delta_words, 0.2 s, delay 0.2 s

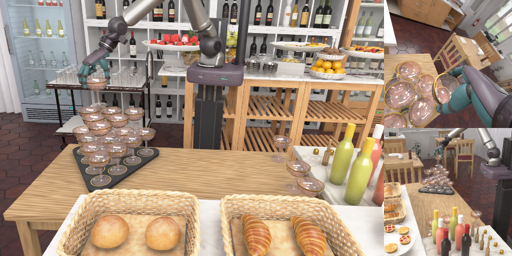R -368 288 1103, 1 100 0, -78 1 -62, 77, tips 15 2 125, 23 96 126, 6 92 125, -10 43 56, -22 41 51. Base. Camera 639, 1 39 92, 100 -4 0

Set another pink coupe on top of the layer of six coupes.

R left 9 down 7 away 1 tipaway 0 close 15t500516501i499493501m500489499r500500500l501499500
